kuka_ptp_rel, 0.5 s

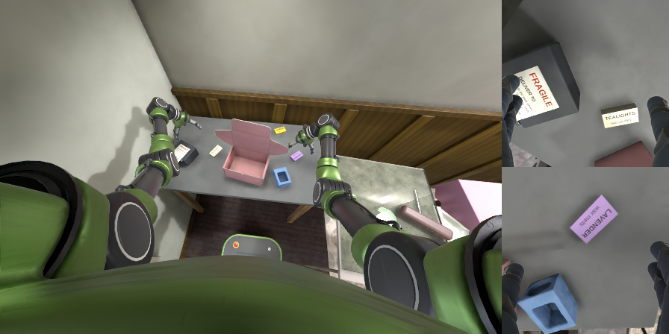R joints 6 31 61 40 -96 84, 650 -204 123, 2 0 -100, 5 -100 0, 126, tips 0 -75 146, 12 74 147, -12 74 147. L joints 26 41 47 40 -79 99, 683 442 144, 1 0 -100, 65 -76 1, 126, tips 0 75 145, 12 -74 147, -12 -74 147. Torso joints 753. Base. Camera 100 8 919, 46 5 -89, 11 -99 0

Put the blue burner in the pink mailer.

R: PTP_REL {A1 1.81, A2 -7.12, A3 9.55, A4 0.96, A5 -2.65, A6 -4.84}
R: GRIP(105.2)
R: SET_thumb({thumb_x 0.0, thumb_y 13.6, thumb_z 0.3})
R: SET_index({index_x 0.0, index_y -13.8, index_z 0.4})
R: SET_middle({middle_x 0.0, middle_y -13.8, middle_z 0.4})
L: PTP_REL {A1 -0.35, A2 -0.77, A3 0.77, A4 1.47, A5 -3.36, A6 -5.22}
L: GRIP(105.9)
L: SET_thumb({thumb_x 0.0, thumb_y -13.6, thumb_z 0.4})
L: SET_index({index_x 0.0, index_y 13.9, index_z 0.4})
L: SET_middle({middle_x 0.0, middle_y 13.9, middle_z 0.4})
